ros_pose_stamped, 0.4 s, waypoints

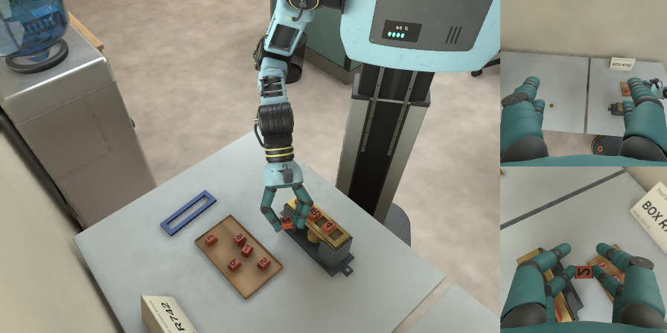R 413 -206 177, 61 24 -75, 38 -92 2, 32, tips 19 -24 131, 19 24 131, -19 18 132, -19 -18 132. L 449 158 555, 66 -44 -61, -54 -84 1, 112, tips 19 66 131, 19 -66 131, -19 -66 131, -19 66 131. Base. Camera 863 -133 882, -63 -20 -75, -25 97 -6
right_pose: {position: {x: 0.4127, y: -0.2064, z: 0.1765}, orientation: {x: -0.918, y: -0.186, z: -0.346, w: 0.061}}
right_gripper: {position: 0.0323}
right_thumb: {thumb_x: 0.0186, thumb_y: -0.0241, thumb_z: 0.1311}
right_index: {index_x: 0.0186, index_y: 0.0244, index_z: 0.1306}
right_middle: {middle_x: -0.0186, middle_y: 0.0182, middle_z: 0.1321}
right_ring: {ring_x: -0.0186, ring_y: -0.0179, ring_z: 0.1322}
left_pose: {position: {x: 0.4490, y: 0.1579, z: 0.5548}, orientation: {x: 0.860, y: -0.251, z: 0.424, w: 0.131}}
left_gripper: {position: 0.1117}
left_thumb: {thumb_x: 0.0186, thumb_y: 0.0661, thumb_z: 0.1310}
left_index: {index_x: 0.0186, index_y: -0.0662, index_z: 0.1310}
left_middle: {middle_x: -0.0186, middle_y: -0.0662, middle_z: 0.1310}
left_ring: {ring_x: -0.0186, ring_y: 0.0662, ring_z: 0.1310}
base: {forward: 0.0000, left: 0.0000, turn_left: 0.000}

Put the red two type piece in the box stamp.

right_pose: {position: {x: 0.3872, y: -0.0984, z: 0.1723}, orientation: {x: -0.847, y: -0.399, z: -0.320, w: 0.148}}
right_gripper: {position: 0.0320}
right_thumb: {thumb_x: 0.0186, thumb_y: -0.0234, thumb_z: 0.1312}
right_middle: {middle_x: -0.0186, middle_y: 0.0107, middle_z: 0.1301}
right_ring: {ring_x: -0.0186, ring_y: -0.0102, ring_z: 0.1301}
left_pose: {position: {x: 0.4490, y: 0.1581, z: 0.5547}, orientation: {x: 0.860, y: -0.251, z: 0.424, w: 0.131}}
base: {forward: -0.0001, left: 0.0001, turn_left: 0.000}
